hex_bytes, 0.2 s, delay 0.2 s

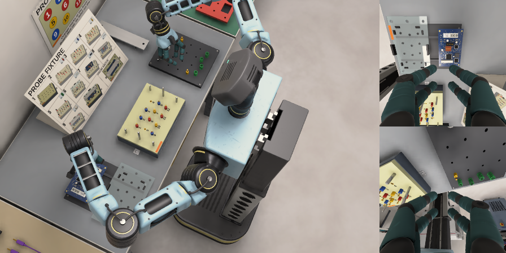R 0 1533 881, 34 87 -37, 72 1 69, 19, tips 19 -17 131, 19 18 131, -19 18 131, -19 -17 131. L -297 1493 432, 0 100 0, -90 0 43, 22, tips 19 19 131, 19 -19 131, -19 -19 131, -19 19 131. Base. Camera 1672, 4 93 36, 100 -4 0

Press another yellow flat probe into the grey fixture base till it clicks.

9919AC8478457F8878D50800800800800800800800800800800800800800800800800800800CDC800800800800800800800800800800800800800800800
